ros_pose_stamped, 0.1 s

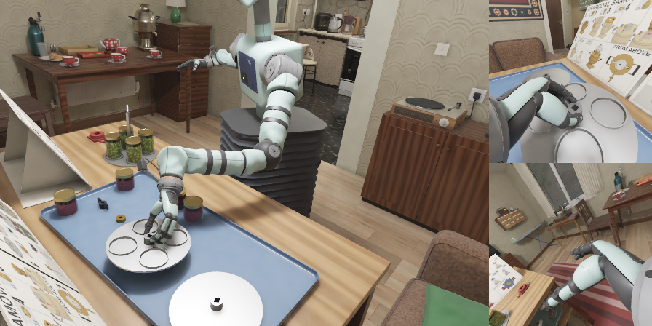R 274 -444 224, 72 63 -29, 63 -77 -11, 81, tips 13 -10 103, 18 89 104, 3 90 105. L 568 609 69, 62 25 -75, 37 -93 0, 20, tips 12 -23 104, 18 -56 105, 3 -56 105. Base. Camera 617 1276 607, -34 -82 -45, -94 34 8
right_pose: {position: {x: 0.2738, y: -0.4443, z: 0.2235}, orientation: {x: -0.768, y: -0.239, z: -0.544, w: 0.240}}
right_gripper: {position: 0.0806}
right_thumb: {thumb_x: 0.0126, thumb_y: -0.0103, thumb_z: 0.1033}
right_index: {index_x: 0.0178, index_y: 0.0890, index_z: 0.1043}
right_middle: {middle_x: 0.0034, middle_y: 0.0896, middle_z: 0.1053}
left_pose: {position: {x: 0.5684, y: 0.6088, z: 0.0685}, orientation: {x: -0.917, y: -0.178, z: -0.349, w: 0.067}}
left_gripper: {position: 0.0202}
left_thumb: {thumb_x: 0.0119, thumb_y: -0.0233, thumb_z: 0.1040}
left_index: {index_x: 0.0176, index_y: -0.0560, index_z: 0.1052}
left_middle: {middle_x: 0.0034, middle_y: -0.0562, middle_z: 0.1045}
base: {forward: 0.0000, left: 0.0000, turn_left: 0.000}

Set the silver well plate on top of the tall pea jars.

right_pose: {position: {x: 0.2738, y: -0.4446, z: 0.2235}, orientation: {x: -0.768, y: -0.239, z: -0.544, w: 0.240}}
left_pose: {position: {x: 0.5698, y: 0.5742, z: 0.0968}, orientation: {x: -0.924, y: -0.138, z: -0.352, w: 0.052}}
left_gripper: {position: 0.0050}
left_thumb: {thumb_x: 0.0149, thumb_y: -0.0393, thumb_z: 0.1000}
left_index: {index_x: 0.0177, index_y: -0.0450, index_z: 0.1022}
left_middle: {middle_x: 0.0034, middle_y: -0.0522, middle_z: 0.1035}
base: {forward: 0.0000, left: -0.0002, turn_left: -0.001}
